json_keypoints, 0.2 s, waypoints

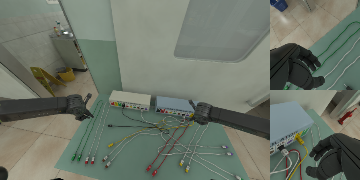R 416 -384 128, 13 20 -97, 15 -97 -18, 19, tips 12 23 104, 20 55 105, 5 55 105, -9 34 55, -18 33 50. L 419 288 164, 5 -41 -91, -23 -89 39, 19, tips 13 -23 104, 20 -55 105, 5 -55 105, -8 -34 55, -18 -33 50. Base. Camera 134 0 694, 70 0 -71, 1 -100 0
{"right": {"points": [400.3, -408.6, 244.9, 413.1, -364.9, 132.1, 418.9, -403.2, 124.8], "thumb": [11.9, 23.4, 104.1], "index": [19.7, 55.3, 105.3], "middle": [5.0, 55.4, 104.8], "ring": [-8.7, 34.1, 55.4], "little": [-18.3, 33.1, 49.6]}, "left": {"points": [412.5, 337.2, 272.9, 414.3, 270.7, 171.1, 423.4, 305.9, 155.9], "thumb": [12.6, -23.2, 104.3], "index": [20.3, -55.2, 105.0], "middle": [5.1, -55.1, 105.1], "ring": [-8.0, -33.6, 55.4], "little": [-17.9, -33.1, 49.8]}, "base": [0.0, 0.0, 0.000]}

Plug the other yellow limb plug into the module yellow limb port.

{"right": {"points": [417.3, -374.4, 268.9, 418.3, -324.4, 158.1, 432.0, -360.1, 149.0], "thumb": [12.1, 23.4, 104.1], "index": [20.0, 55.6, 105.3], "middle": [5.0, 55.8, 104.7], "ring": [-8.7, 34.1, 55.6], "little": [-17.6, 33.3, 49.0]}, "left": {"points": [396.0, 327.4, 261.5, 407.3, 254.9, 164.5, 408.4, 290.1, 146.4], "thumb": [12.2, -22.9, 104.2], "index": [20.3, -55.1, 105.1], "middle": [5.1, -55.8, 105.6], "ring": [-8.1, -33.6, 55.4], "little": [-17.7, -33.1, 49.9]}}
